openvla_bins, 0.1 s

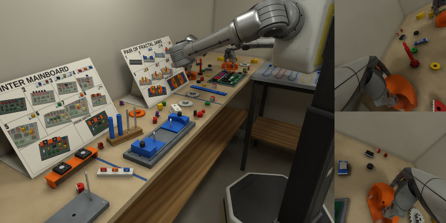R 439 -345 1788, 0 89 45, -40 -41 82, 39, tips 12 12 134, 16 86 135, 7 47 80, -11 44 71. L 130 -254 1609, 1 89 45, 22 44 -87, 36, tips 12 -13 134, 17 -84 135, 7 -47 76, -11 -44 68. Base. Camera 533, 0 -89 -45

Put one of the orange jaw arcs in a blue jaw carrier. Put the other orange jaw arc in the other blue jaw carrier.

128 121 125 128 128 128 53 128 137 126 128 120 126 128 128 127 128 128 126 128 120 124 128 128 128 52 128 128 128 128 129 128 128 128 127 128 128 127 128 128 128
